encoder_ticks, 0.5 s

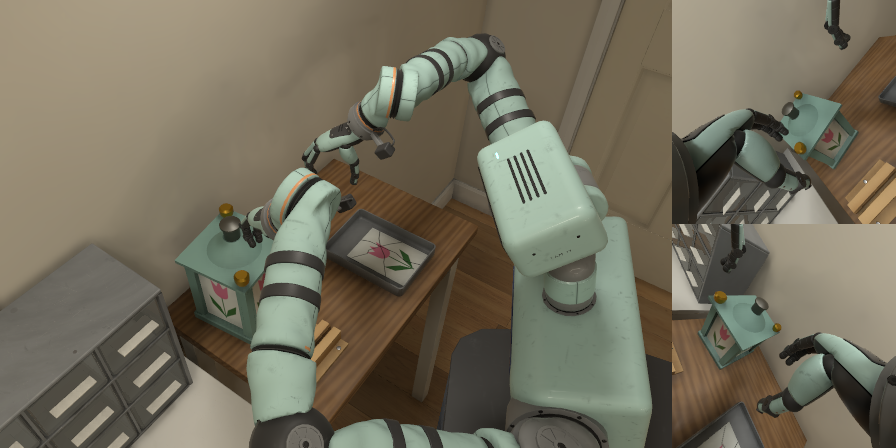R joints 119 88 -67 125 123 -104 99, 467 -211 291, 0 0 -100, 100 0 0, 60, tips 13 3 105, 20 76 106, 5 76 105. L joints 116 46 -61 99 112 -100 82, 519 -18 292, 1 0 -100, -87 50 0, 60, tips 13 -3 104, 20 -75 105, 6 -75 105. Torso joints 155. Base. Camera 282 552 990, 16 -67 -72, -97 -23 0
3403,3047,1280,3476,3450,866,3175,60,13,3,105,20,76,106,5,76,105,3372,2572,1357,3176,3325,916,2985,60,13,-3,104,20,-75,105,6,-75,105,155,0,0,2048

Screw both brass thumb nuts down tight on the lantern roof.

done
